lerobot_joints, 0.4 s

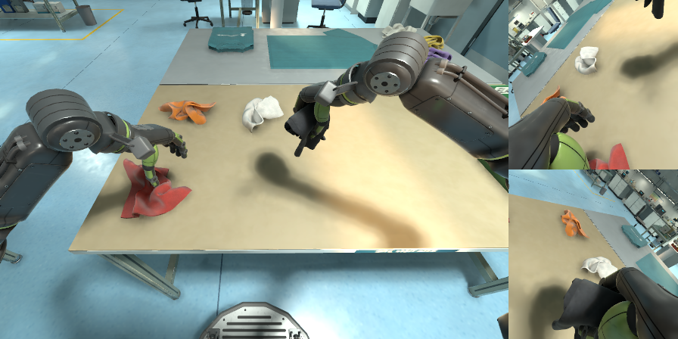R joints 78 46 -61 113 68 -77 32, 501 -125 1009, 6 4 -100, 86 51 7, 24, tips 15 27 125, 21 66 125, 4 66 125, -13 67 121, -28 69 109. L joints 45 51 -29 130 61 -93 30, 422 198 959, -1 0 -100, -91 41 1, 80, tips 15 1 124, 20 -94 125, 4 -94 125, -13 -95 122, -27 -95 107. Torso joints 369. Base. Head 0 50. Camera 99 0 1334, 64 0 -77, 0 -100 0
{"right_j1.pos": 78.2, "right_j2.pos": 46.0, "right_j3.pos": -61.3, "right_j4.pos": 112.7, "right_j5.pos": 67.8, "right_j6.pos": -76.7, "right_j7.pos": 32.5, "right_grip.pos": 25, "right_thumb_x.pos": 15.2, "right_thumb_y.pos": 27.0, "right_thumb_z.pos": 124.7, "right_index_x.pos": 21.1, "right_index_y.pos": 66.4, "right_index_z.pos": 125.4, "right_middle_x.pos": 3.9, "right_middle_y.pos": 66.4, "right_middle_z.pos": 125.4, "right_ring_x.pos": -12.8, "right_ring_y.pos": 67.4, "right_ring_z.pos": 121.4, "right_little_x.pos": -27.9, "right_little_y.pos": 69.0, "right_little_z.pos": 109.1, "left_j1.pos": 45.2, "left_j2.pos": 51.0, "left_j3.pos": -28.7, "left_j4.pos": 129.9, "left_j5.pos": 60.9, "left_j6.pos": -93.3, "left_j7.pos": 30.3, "left_grip.pos": 83, "left_thumb_x.pos": 14.6, "left_thumb_y.pos": 0.8, "left_thumb_z.pos": 124.4, "left_index_x.pos": 20.5, "left_index_y.pos": -94.3, "left_index_z.pos": 125.1, "left_middle_x.pos": 3.9, "left_middle_y.pos": -94.1, "left_middle_z.pos": 124.9, "left_ring_x.pos": -12.7, "left_ring_y.pos": -94.7, "left_ring_z.pos": 122.0, "left_little_x.pos": -27.2, "left_little_y.pos": -94.9, "left_little_z.pos": 107.1, "t1.pos": 369.2, "forward.pos": 0.0, "left.pos": 0.0, "turn_left.pos": 0.0, "pan.pos": 0.1, "tilt.pos": 50.0}

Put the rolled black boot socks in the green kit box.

{"right_j1.pos": 78.2, "right_j2.pos": 46.0, "right_j3.pos": -61.3, "right_j4.pos": 112.7, "right_j5.pos": 67.8, "right_j6.pos": -76.7, "right_j7.pos": 32.5, "right_grip.pos": 25, "right_thumb_x.pos": 15.2, "right_thumb_y.pos": 27.9, "right_thumb_z.pos": 123.7, "right_index_x.pos": 21.0, "right_index_y.pos": 66.1, "right_index_z.pos": 125.3, "right_middle_x.pos": 3.9, "right_middle_y.pos": 66.0, "right_middle_z.pos": 125.0, "right_ring_x.pos": -12.7, "right_ring_y.pos": 66.6, "right_ring_z.pos": 121.1, "right_little_x.pos": -27.8, "right_little_y.pos": 69.1, "right_little_z.pos": 109.1, "left_j1.pos": 45.2, "left_j2.pos": 51.0, "left_j3.pos": -28.7, "left_j4.pos": 129.9, "left_j5.pos": 60.9, "left_j6.pos": -93.3, "left_j7.pos": 30.3, "left_grip.pos": 83, "left_thumb_x.pos": 14.7, "left_thumb_y.pos": 0.2, "left_thumb_z.pos": 124.4, "left_index_x.pos": 20.4, "left_index_y.pos": -94.1, "left_index_z.pos": 125.1, "left_middle_x.pos": 3.9, "left_middle_y.pos": -94.0, "left_middle_z.pos": 124.9, "left_ring_x.pos": -12.7, "left_ring_y.pos": -94.8, "left_ring_z.pos": 122.0, "left_little_x.pos": -27.3, "left_little_y.pos": -95.7, "left_little_z.pos": 106.7, "t1.pos": 369.2, "forward.pos": -0.2, "left.pos": -5.3, "turn_left.pos": 0.0, "pan.pos": 0.0, "tilt.pos": 50.0}
